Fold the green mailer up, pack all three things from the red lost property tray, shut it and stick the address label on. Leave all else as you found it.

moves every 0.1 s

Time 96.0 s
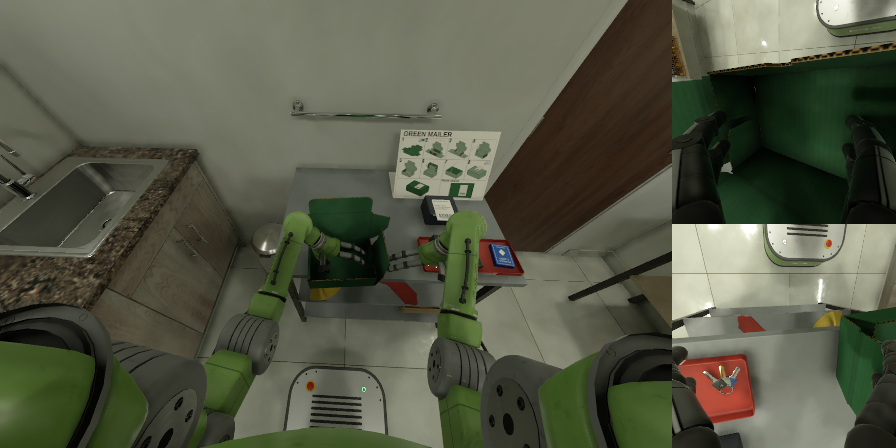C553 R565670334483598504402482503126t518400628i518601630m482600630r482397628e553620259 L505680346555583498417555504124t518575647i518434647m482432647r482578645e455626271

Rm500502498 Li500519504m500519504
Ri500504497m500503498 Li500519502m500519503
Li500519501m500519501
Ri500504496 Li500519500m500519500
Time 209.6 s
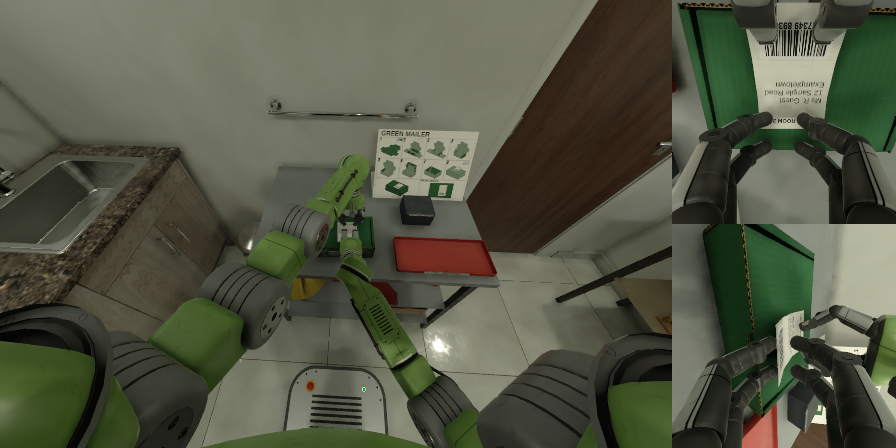C553 R509667361499559581500419559013t519486647i518515647m482515647r482485647e547636244 L510671388500600502400500502025t518521646i518480647m482478647r482521647e480593317

Rt500505500i500495500m500495500r500506500 L497503495
R500499500t500505500i500495500m500495500 L497497496
Rt500505500i500495500m500495500r500506500 L497491496e499500499
Rt500505500i500495500m500495500r500506500 L498484498m500501500r500502501e499498500
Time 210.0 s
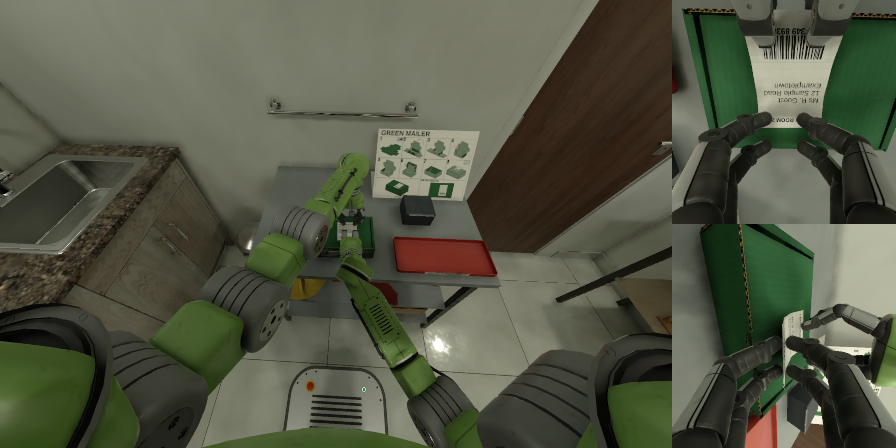C553 R509667360499559581500419559001t519492647i518509647m482509647r482492647e547636242 L509669386500600500400500502026t518521646i518479647m482478648r482524648e480593315

Rt500504500i500495500m500495500 L497477501501500499500m500501499r500498499e497495501
Rt500503498i500495497m500495497r500506497e499502502 L495471506502500498500r500497499e495491502
Rt500508495i500487493m500487493r500513493 L493469508502500497500
Rt500513493i500481490m500481490r500519489 L493472507501500498500
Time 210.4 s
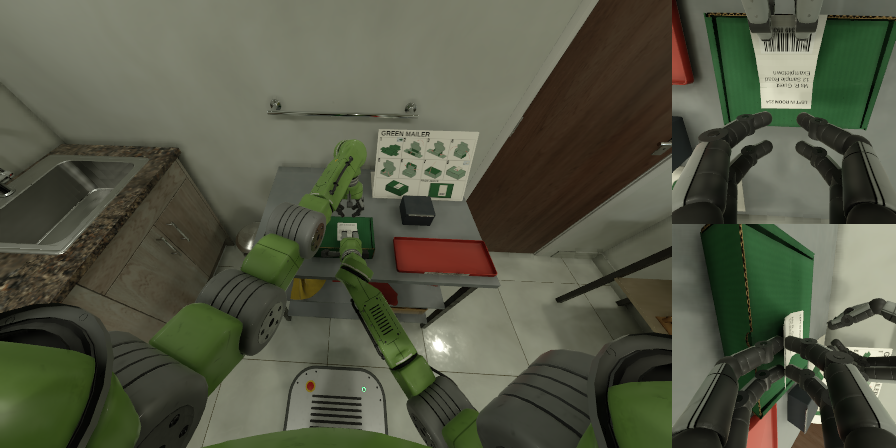C553 R509668361499559581500419559000t519494646i518507646m482507646r482494647e547637243 L508658389503600503400503502026t518521646i518479647m482479647r482522647e478592316

R499494501i500481490m500481490r500519489 L495480505501500499500
R500491501501500500500 L498492500
R500488502
R500487502502500500500r500518491
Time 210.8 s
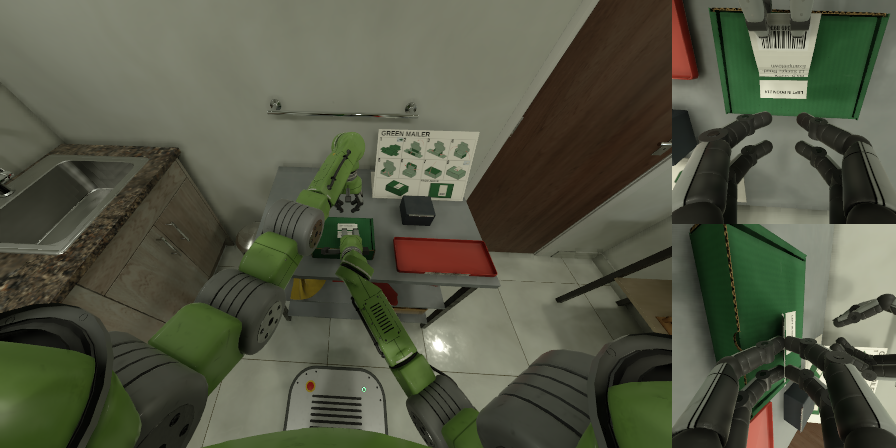C553 R509664361499558581500419558000t519495646i518506646m482506646r482495646e546636243 L507655390503600503400503502026t518521646i518479647m482479647r482521647e477590316

R500482507503501500500
R500479511504501500500
R500476514505502500500
R501479513505502499500
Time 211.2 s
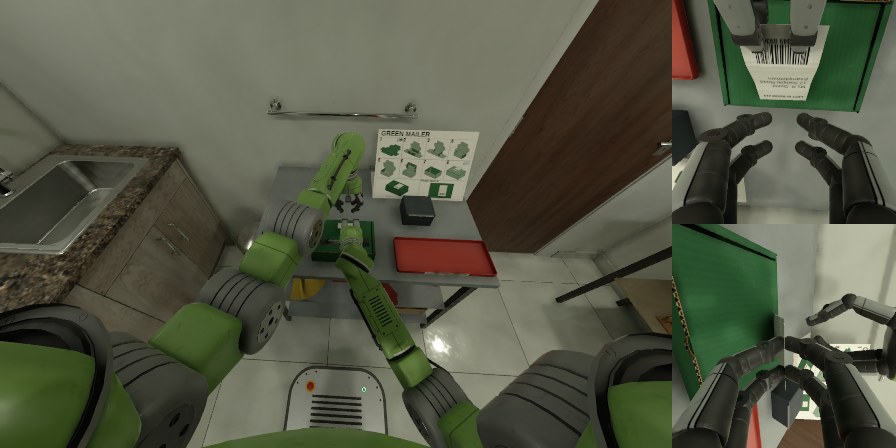C553 R509656367501554584501416554000t519495646i518506646m482506646r482495646e545636246 L507655390503600503400503502026t518521646i518479647m482479647r482521647e477590316

R501486508
hold
hold
hold
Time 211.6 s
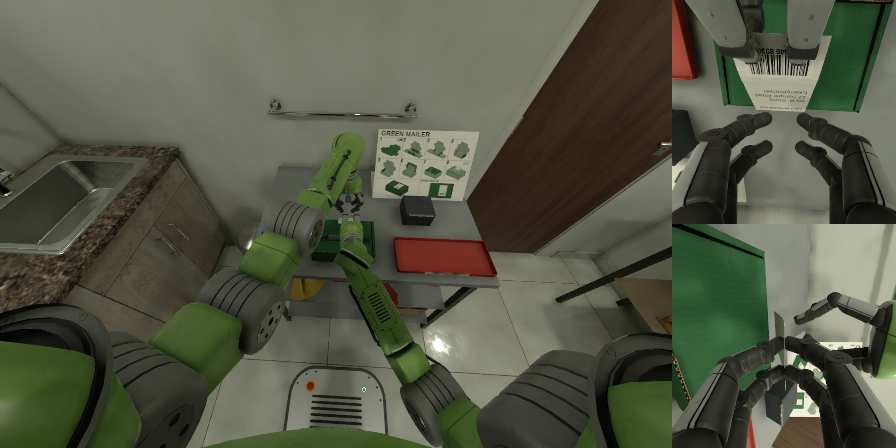C553 R509653368502552585501415552000t519495646i518506646m482506646r482495646e544635248 L507655390503600503400503502026t518521646i518479647m482479647r482521647e477590316

hold
hold
hold
L499499498
